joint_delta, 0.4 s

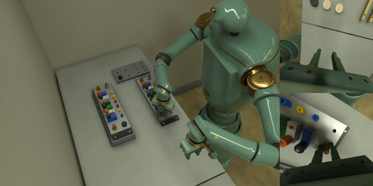R joints 64 3 -69 90 102 -133 -102, 434 37 845, 0 0 -100, -71 70 0, 24. L joints 78 73 -61 116 132 -125 2, 425 367 982, 0 0 -100, 99 11 0, 36. Torso joints 291. Camera 722 759 1920, -15 -64 -75, -96 28 -5

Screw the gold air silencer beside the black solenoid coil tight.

R530510467500510542924477 L501500500501501499501500
